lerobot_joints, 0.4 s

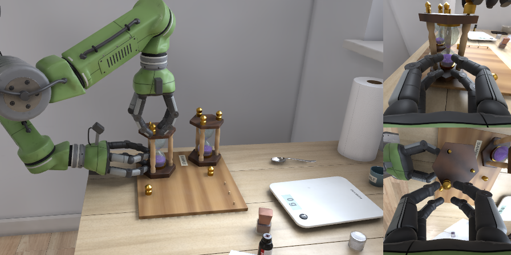R joints -32 4 45 67 115 154 137, 463 42 157, 0 0 -100, 99 16 0, 24, tips 18 -20 146, 18 20 147, -18 15 146, -18 -15 146. L joints -51 -26 8 85 68 66 3, 437 85 49, 98 11 -16, 11 -99 1, 13, tips 18 15 146, 18 -15 146, -18 -14 147, -18 16 147. Torso joints 727. Base. Camera 414 -733 506, 16 90 -41, 99 -16 4
{"right_j1.pos": -31.8, "right_j2.pos": 3.7, "right_j3.pos": 44.8, "right_j4.pos": 66.6, "right_j5.pos": 114.9, "right_j6.pos": 154.1, "right_j7.pos": 137.4, "right_grip.pos": 19, "right_thumb_x.pos": 18.5, "right_thumb_y.pos": -20.3, "right_thumb_z.pos": 146.4, "right_index_x.pos": 18.4, "right_index_y.pos": 19.5, "right_index_z.pos": 146.8, "right_middle_x.pos": -18.4, "right_middle_y.pos": 14.5, "right_middle_z.pos": 146.0, "right_ring_x.pos": -18.4, "right_ring_y.pos": -14.7, "right_ring_z.pos": 145.9, "left_j1.pos": -51.3, "left_j2.pos": -25.9, "left_j3.pos": 8.2, "left_j4.pos": 85.1, "left_j5.pos": 68.5, "left_j6.pos": 66.2, "left_j7.pos": 3.1, "left_grip.pos": 11, "left_thumb_x.pos": 18.4, "left_thumb_y.pos": 14.7, "left_thumb_z.pos": 146.2, "left_index_x.pos": 18.4, "left_index_y.pos": -14.8, "left_index_z.pos": 146.4, "left_middle_x.pos": -18.4, "left_middle_y.pos": -14.5, "left_middle_z.pos": 146.6, "left_ring_x.pos": -18.4, "left_ring_y.pos": 15.6, "left_ring_z.pos": 146.8, "t1.pos": 727.0, "forward.pos": 0.0, "left.pos": 0.0, "turn_left.pos": 0.0}

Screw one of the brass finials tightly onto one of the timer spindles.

{"right_j1.pos": -31.7, "right_j2.pos": 4.0, "right_j3.pos": 46.4, "right_j4.pos": 63.9, "right_j5.pos": 116.8, "right_j6.pos": 151.8, "right_j7.pos": 125.9, "right_grip.pos": 18, "right_thumb_x.pos": 18.5, "right_thumb_y.pos": -19.9, "right_thumb_z.pos": 146.3, "right_index_x.pos": 18.4, "right_index_y.pos": 19.6, "right_index_z.pos": 146.3, "right_middle_x.pos": -18.4, "right_middle_y.pos": 18.8, "right_middle_z.pos": 147.0, "right_ring_x.pos": -18.4, "right_ring_y.pos": -18.9, "right_ring_z.pos": 146.9, "left_j1.pos": -50.9, "left_j2.pos": -25.7, "left_j3.pos": 7.9, "left_j4.pos": 84.4, "left_j5.pos": 69.1, "left_j6.pos": 65.5, "left_j7.pos": 3.8, "left_grip.pos": 11, "left_thumb_x.pos": 18.4, "left_thumb_y.pos": 14.7, "left_thumb_z.pos": 146.1, "left_index_x.pos": 18.4, "left_index_y.pos": -15.4, "left_index_z.pos": 147.1, "left_middle_x.pos": -18.4, "left_middle_y.pos": -16.8, "left_middle_z.pos": 147.0, "left_ring_x.pos": -18.4, "left_ring_y.pos": 15.3, "left_ring_z.pos": 146.0, "t1.pos": 726.3, "forward.pos": 0.0, "left.pos": 0.0, "turn_left.pos": 0.0}
